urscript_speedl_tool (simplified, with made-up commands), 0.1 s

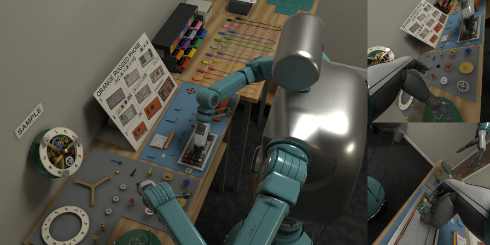R 56 1221 968, 0 100 0, -37 0 -93, 7, tips 18 31 107, 18 62 108, 6 44 65. L -111 1103 668, 0 100 0, 50 0 -87, 96, tips 15 12 123, 21 -106 124, 4 -106 125. Base. Camera 1253, -1 73 68, 100 1 0

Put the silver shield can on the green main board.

right: speedl(in_tool([0.006, -0.004, 0.025, 0.00, 0.00, -0.09]), a=5)
right: rq_move(255)
right: set_thumb([0.000, 0.000, 0.000])
right: set_index([0.000, 0.000, 0.000])
right: set_middle([0.000, 0.000, 0.000])
left: speedl(in_tool([0.000, 0.000, 0.000, 0.00, 0.00, 0.00]), a=5)
left: rq_move(0)
left: set_thumb([0.000, 0.000, 0.000])
left: set_index([0.000, 0.000, 0.000])
left: set_middle([0.000, 0.000, 0.000])
set_base([0.000, 0.000, 0.00])
